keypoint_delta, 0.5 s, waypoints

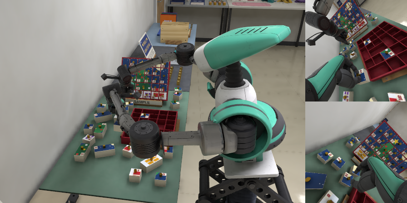R -157 734 1433, 0 100 -1, -3 1 100, 9, tips 15 30 124, 15 64 125, 6 44 74, -10 40 66, -21 39 59. L -153 704 1165, -4 100 -3, -3 -3 -100, 1, tips 15 -35 124, 16 -58 125, 7 -44 68, -10 -41 61, -21 -39 55. Base. Camera 826, 0 46 89, 100 0 0

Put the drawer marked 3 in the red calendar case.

R501500500498501505498500496t500500500i500499500m499500500r500500499l500500500 L566500490474499518494500501t500495499i501506498m500500500r500500500l501500500 B500500500
